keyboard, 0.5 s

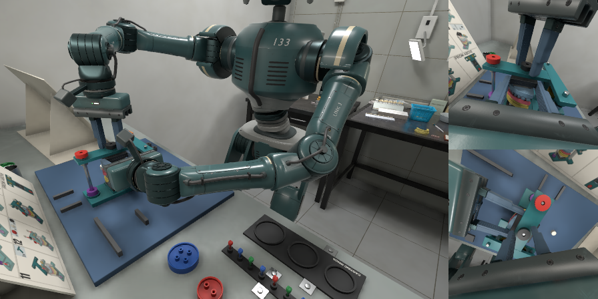R -269 249 501, 0 100 0, -100 0 6, 34. L -249 283 481, -70 18 69, 70 1 72, 51. Base. Camera 1249, 1 46 89, 100 -3 0

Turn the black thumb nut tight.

R> x33 L> x9
